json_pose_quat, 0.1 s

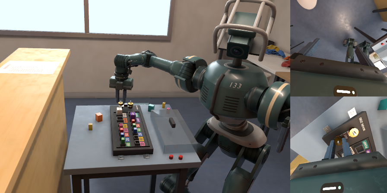R 321 -425 70, 0 0 -100, -63 77 0, 22. L 392 408 261, 0 0 -100, 0 -100 0, 110. Base. Camera 1020 497 620, -62 -66 -41, -75 66 6
{"right": {"position": [0.321, -0.425, 0.070], "rotation": [0.000, 0.337, -0.941, 0.001], "gripper": 0.022}, "left": {"position": [0.392, 0.408, 0.261], "rotation": [0.000, -1.000, 0.000, 0.000], "gripper": 0.110}, "base": [0.000, 0.000, 0.000]}

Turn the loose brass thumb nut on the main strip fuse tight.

{"right": {"position": [0.322, -0.424, 0.073], "rotation": [-0.003, 0.492, -0.871, -0.001], "gripper": 0.015}}
